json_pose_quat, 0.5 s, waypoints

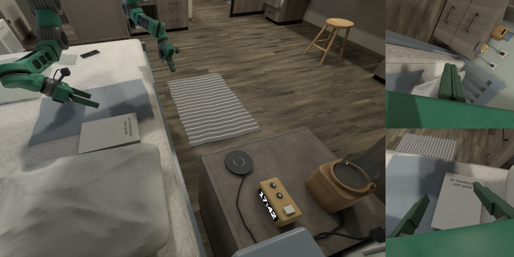R 378 -221 189, 4 70 -71, 98 9 15, 104. L 372 201 174, 76 -12 -64, 65 5 76, 0. Base. Camera 1144 -222 681, -56 39 -73, 58 82 -1
{"right": {"position": [0.378, -0.221, 0.189], "rotation": [0.228, -0.601, -0.704, -0.302], "gripper": 0.104}, "left": {"position": [0.372, 0.201, 0.174], "rotation": [0.343, 0.642, 0.639, 0.251], "gripper": 0.000}, "base": [0.000, 0.000, 0.000]}

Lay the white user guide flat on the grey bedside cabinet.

{"right": {"position": [0.367, -0.274, 0.193], "rotation": [0.218, -0.662, -0.658, -0.285]}, "left": {"position": [0.399, 0.119, 0.178], "rotation": [0.250, 0.822, 0.403, 0.316]}}
